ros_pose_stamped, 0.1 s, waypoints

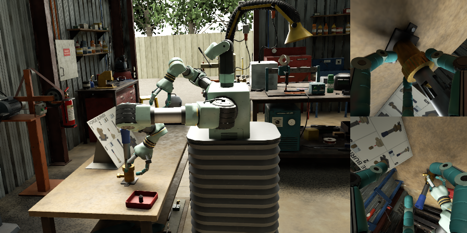R 415 -252 326, 51 18 -84, -63 75 -22, 80, tips 0 -48 147, 41 24 146, -42 24 146. L 480 47 64, 57 0 -82, 41 87 29, 56, tips 0 40 146, 26 -15 145, -31 -21 146. Base. Camera 22 1475 653, 16 -96 -22, -99 -15 -5
right_pose: {position: {x: 0.4149, y: -0.2523, z: 0.3258}, orientation: {x: -0.355, y: 0.891, z: -0.013, w: 0.283}}
right_gripper: {position: 0.0800}
right_thumb: {thumb_x: 0.0000, thumb_y: -0.0480, thumb_z: 0.1466}
right_index: {index_x: 0.0414, index_y: 0.0240, index_z: 0.1465}
right_middle: {middle_x: -0.0416, middle_y: 0.0242, middle_z: 0.1463}
left_pose: {position: {x: 0.4803, y: 0.0470, z: 0.0644}, orientation: {x: 0.246, y: 0.922, z: 0.078, w: 0.290}}
left_gripper: {position: 0.0562}
left_thumb: {thumb_x: 0.0000, thumb_y: 0.0403, thumb_z: 0.1460}
left_index: {index_x: 0.0265, index_y: -0.0152, index_z: 0.1452}
left_middle: {middle_x: -0.0312, middle_y: -0.0208, middle_z: 0.1462}
base: {forward: 0.0000, left: 0.0000, turn_left: 0.000}

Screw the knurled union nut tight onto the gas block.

right_pose: {position: {x: 0.4155, y: -0.2520, z: 0.3255}, orientation: {x: -0.354, y: 0.892, z: -0.014, w: 0.280}}
right_gripper: {position: 0.0796}
right_index: {index_x: 0.0404, index_y: 0.0233, index_z: 0.1458}
right_middle: {middle_x: -0.0418, middle_y: 0.0244, middle_z: 0.1463}
left_pose: {position: {x: 0.4864, y: 0.0592, z: 0.0648}, orientation: {x: 0.529, y: 0.794, z: -0.017, w: 0.298}}
left_gripper: {position: 0.0162}
left_thumb: {thumb_x: 0.0000, thumb_y: 0.0180, thumb_z: 0.1392}
left_index: {index_x: 0.0078, index_y: -0.0038, index_z: 0.1354}
left_middle: {middle_x: -0.0088, middle_y: -0.0002, middle_z: 0.1342}
base: {forward: 0.0002, left: -0.0002, turn_left: 0.000}
